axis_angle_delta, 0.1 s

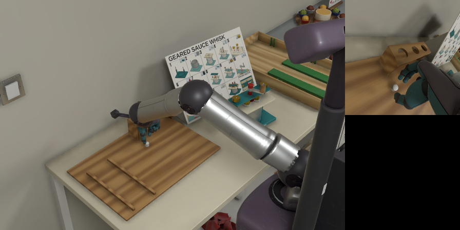R 699 21 57, 0 0 -100, 57 -82 0, 32, tips 15 23 124, 24 70 125, 6 71 125, -10 40 66, -21 39 60. Base. Camera -365 906 1248, 57 -55 -62, -70 -71 -1

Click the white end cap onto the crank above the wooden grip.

position: 0.0 -0.2 0.0; gripper: 3.2; thumb: 0.0 0.0 0.0; index: 0.0 0.1 0.0; ring: 0.0 0.0 -0.1; little: 0.0 0.0 0.0
base: 0.0 0.0 0.0
